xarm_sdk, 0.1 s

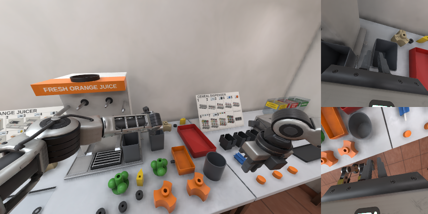R 351 -340 191, 15 0 -99, 0 -100 0, 15. L 655 7 155, 70 11 -71, 15 -99 0, 20. Base. Camera 131 -8 543, 90 -8 -42, -9 -100 0
right.set_servo_cartesian([351.4, -339.9, 191.0, -179.9, -8.7, 0.2])
right.set_gripper_position(119)
left.set_servo_cartesian([655.4, 6.6, 155.0, 179.9, -45.0, 8.9])
left.set_gripper_position(156)
base.move(0.0, 0.0, 0.0)

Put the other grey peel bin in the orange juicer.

right.set_servo_cartesian([351.4, -339.9, 191.3, -179.9, -8.7, 0.2])
left.set_servo_cartesian([659.8, 8.2, 135.6, 180.0, -45.0, 9.3])
